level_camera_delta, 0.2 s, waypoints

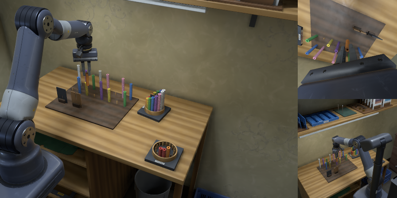R -273 636 1171, -1 100 1, -98 0 -21, 13. Base. Camera 831, 3 55 83, 100 -5 0

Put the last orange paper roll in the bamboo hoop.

R536506461499492500498 B500501500
